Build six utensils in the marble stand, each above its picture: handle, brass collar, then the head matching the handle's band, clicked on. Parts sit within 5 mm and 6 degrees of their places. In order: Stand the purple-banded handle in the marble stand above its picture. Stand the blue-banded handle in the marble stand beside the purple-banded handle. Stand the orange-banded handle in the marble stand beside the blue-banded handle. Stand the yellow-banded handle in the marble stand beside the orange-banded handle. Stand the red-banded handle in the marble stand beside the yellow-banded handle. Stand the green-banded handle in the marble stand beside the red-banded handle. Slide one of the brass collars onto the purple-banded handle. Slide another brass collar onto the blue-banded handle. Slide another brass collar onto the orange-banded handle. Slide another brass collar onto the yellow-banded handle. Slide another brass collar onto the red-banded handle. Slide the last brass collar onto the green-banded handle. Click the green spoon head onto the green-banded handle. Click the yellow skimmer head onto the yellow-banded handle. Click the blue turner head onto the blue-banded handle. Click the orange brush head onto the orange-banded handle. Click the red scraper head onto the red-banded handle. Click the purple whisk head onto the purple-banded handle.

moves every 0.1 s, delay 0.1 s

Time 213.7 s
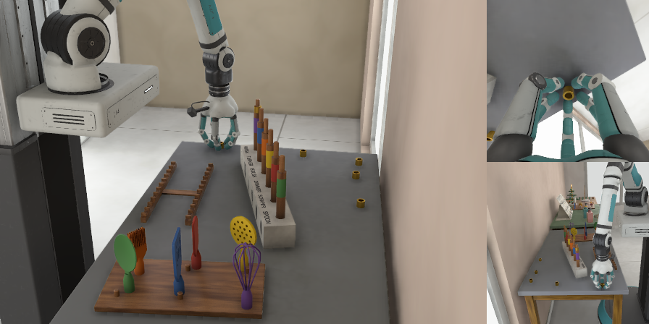C524 R483664652500600500522500597028t500478647i521493646m513518647r487518647l478493647e452509619

Rt500505500i496501500m497496500r503496500l505502500
Rt500504500i496501500m497496500l505502500
Rt500501500i499500500m499499499r501498499l502501499
Rt500505497i493502496m495493495r505492495l508502495
Rt500510494i487504492m491488491r509487491l513504492
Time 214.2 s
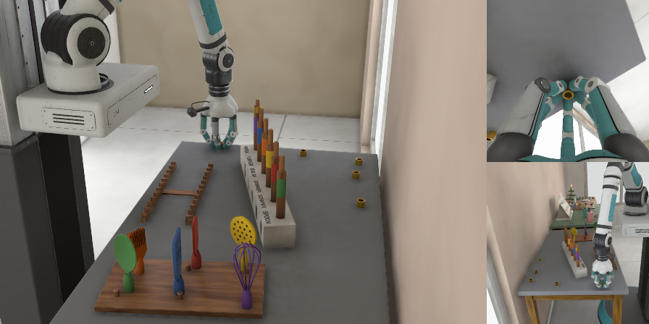C524 R483664652500600500522500597017t500483647i516494646m510514647r490513647l484495647e452509619

Rt500510494
Rt500510494i487504492m491488492r510489491l512504492
Rt500511494i486504492m491487491r511488491l513505492
Ri485504491m490487491r511487490l514505492
R499497500t500512493i484505490m489486489l514505491
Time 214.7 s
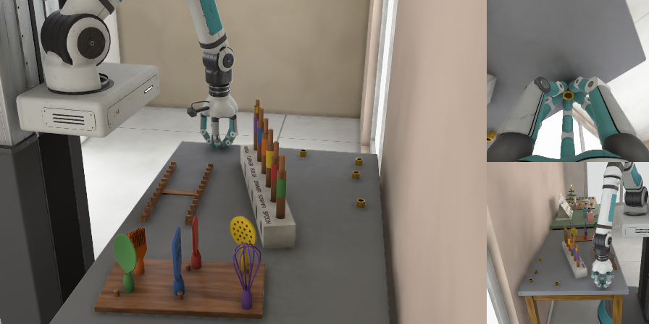C524 R483664652500600500522500597014t500485646i515495645m509512645r491511646l487495645e452509619

R499490500m489486490
R500481499r511487490
R502470495
R504462490
R507457485
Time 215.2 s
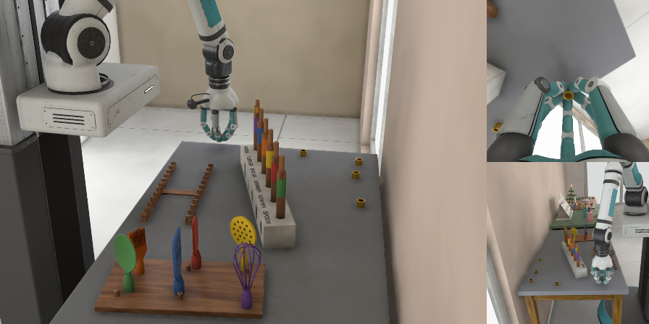C524 R483656651500600500522500597014t500485645i515495645m509512645r491511646l487496645e449504615

R509455481500499500500
R511456476
R512458474i484504491r512487490l513505492
R513460472
R515462470499499500500
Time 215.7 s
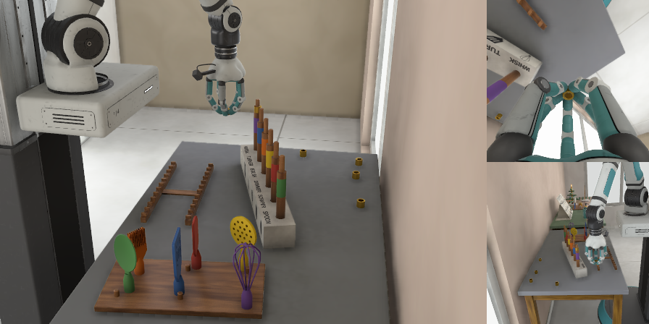C524 R489632640500600501522499598013t500485645i515495645m509512645r491511646l487496645e439491598

R517465467
R518469464
R519474461
R520479460500499500500
R520486460i484503491r512488490l513504493
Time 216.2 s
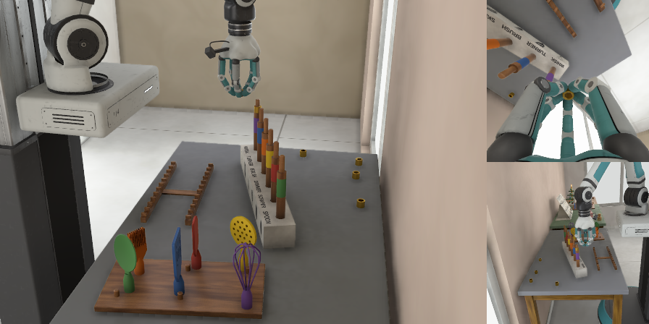C524 R499614622500600500521500598013t500485645i515495645m509512645r491511646l487496645e431485584

R520492460
R517497465
R513502472499499500500
R509504480
R506503487
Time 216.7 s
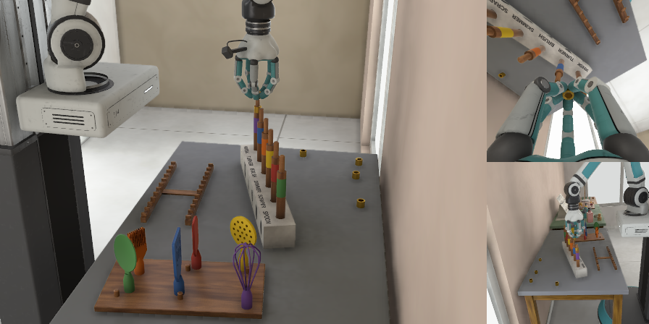C524 R509611602500600501519499598014t500485646i515495645m509512645r492512646l487496645e433485579

R502501493i485504491m489487490l512503493
hold
hold
R499499500
R499500500
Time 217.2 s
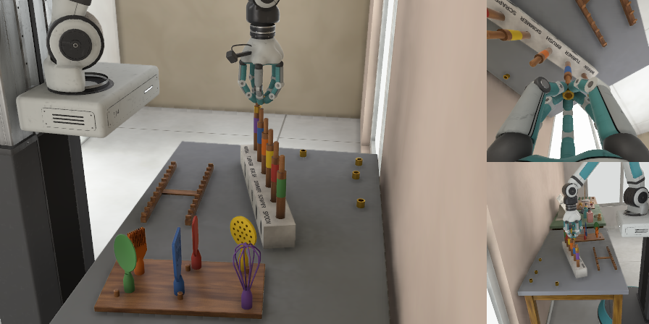C524 R511612599500600500519500598014t500485646i515495645m509512645r492511646l487495645e434486579

R499505499
R498509499
R499509499
R499509500
R499512500
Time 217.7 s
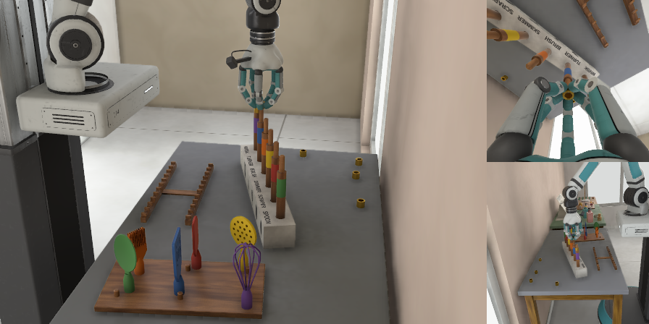C524 R511616599500600500519500598014t500485646i515495645m509512645r492511646l487495645e436486579

R499516499
R499515499
R499512499
R498506499
R498501499
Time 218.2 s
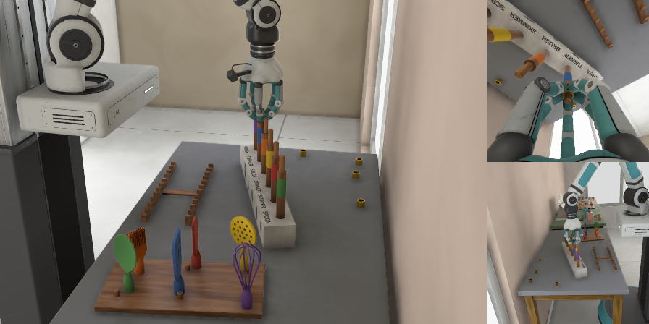C524 R511624599500600500519500598014t500485646i515495645m509512645r492511646l487495645e442488580

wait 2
Rt500509495i488502493m492491493r509491493l509502495
Rt500503498i496501498m497497498r503497498l503501498
Rt500499500i501500500m500501500r500501500l499500500
hold
Rm500500499r500500499
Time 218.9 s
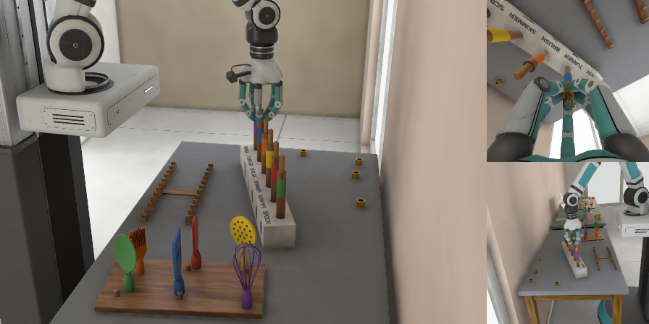C524 R511624599500600500519500598016t500484646i516495645m510513646r491512646l486495645e442489580

Rt500499500i501500500m500500499r500500499l499500500
Rt500497500i503499500m502502500r498502500l497499500
Rt500493500i507498500m504505500r495507500l493497500
Rm503505501
Ri503499501m502504501r497504501l495498501
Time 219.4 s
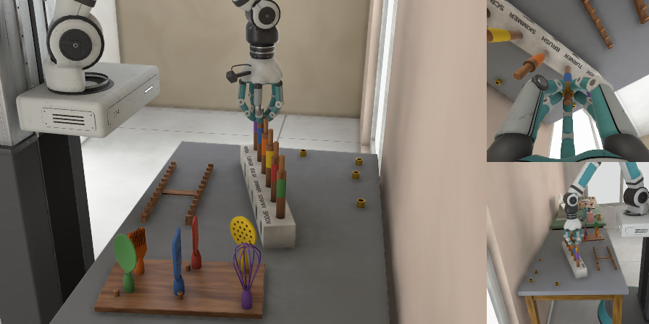C524 R511624599500600500519500598023t500480646i519494645m512516646r489515646l482494645e442489580

Rr499502501
Ri500500501
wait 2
R499487500l499500500
R500476500t500500501
R501473502
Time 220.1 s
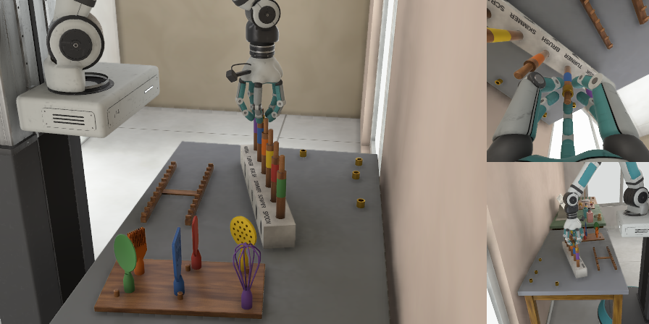C524 R511622599500600500519500598032t500476646i523493647m514519646r486520647l477492646e440488580

R505477506
R516487519
R526499532500501500500
R530511537
R529519536
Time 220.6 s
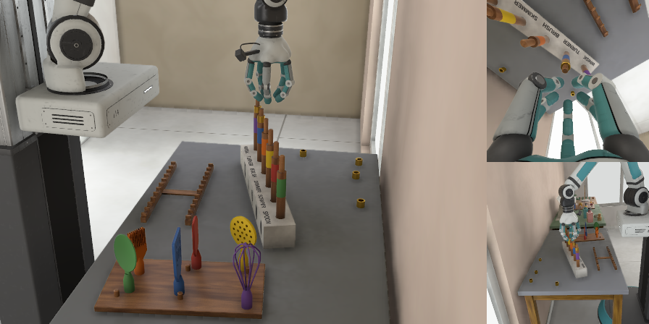C524 R518613607500600500520500598032t500476647i523493647m514519646r486520647l477492646e441488582

R527526532
R524531529501501499500
R521535527
R519538525500501499500
R518541522
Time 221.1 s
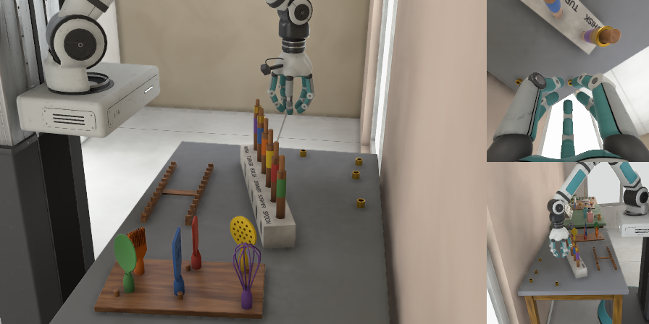C524 R533628626500600500521500598032t500476647i523493647m514519646r486520647l477492646e460502594

R516542519501501500500
R513540516
R510536512
R506528507
R502518503
